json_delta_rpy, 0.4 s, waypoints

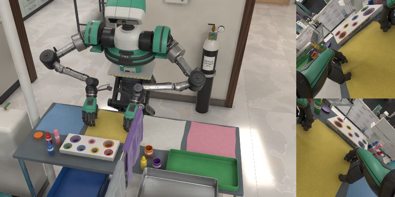R 416 -113 15, 1 4 -100, 100 9 2, 53, tips 15 13 124, 21 80 125, 4 81 125, -12 79 122, -28 81 109. L 420 88 14, 2 -3 -100, -100 9 -2, 38, tips 15 -24 123, 21 -74 125, 4 -79 125, -12 -78 122, -28 -79 109. Base. Camera 1620 430 1115, -79 -15 -59, -20 98 1

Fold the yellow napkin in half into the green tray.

{"right": {"position": {"x": 2.2, "y": -0.7, "z": -2.4}, "rotation": {"roll": -0.1, "pitch": -0.3, "yaw": -0.1}, "grip": 0.47, "thumb": {"thumb_x": 0.4, "thumb_y": 2.7, "thumb_z": 0.6}, "index": {"index_x": 0.0, "index_y": -1.2, "index_z": 0.1}, "middle": {"middle_x": 0.0, "middle_y": -3.0, "middle_z": 0.3}, "ring": {"ring_x": 0.0, "ring_y": 0.3, "ring_z": 0.0}}, "left": {"position": {"x": 1.6, "y": 1.0, "z": -2.7}, "rotation": {"roll": 0.0, "pitch": -0.2, "yaw": 0.1}, "grip": 0.26, "thumb": {"thumb_x": 0.3, "thumb_y": -6.1, "thumb_z": -0.1}, "index": {"index_x": 0.0, "index_y": 5.5, "index_z": -0.2}, "middle": {"middle_x": 0.1, "middle_y": 8.0, "middle_z": 0.2}, "ring": {"ring_x": 0.0, "ring_y": 9.6, "ring_z": 0.0}, "little": {"little_x": 0.0, "little_y": 9.4, "little_z": 0.0}}, "base": {"forward": 0.2, "left": 0.0, "turn_left": 0.0}}
